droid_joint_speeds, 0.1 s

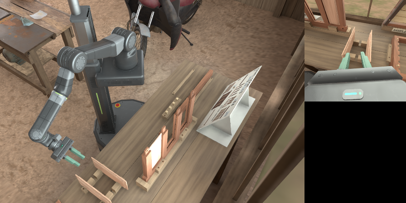R joints 120 75 38 61 82 59, -147 -670 925, 78 -38 -50, -37 -92 14, 34. Torso joints 534. Base. Camera 193 -1267 2072, 1 63 -77, 100 -4 -1

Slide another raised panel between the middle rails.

[0.27, 0.39, -0.33, 0.42, 0.07, 0.26, 0.69, 0.000, 0.000, 0.000, 0.00]
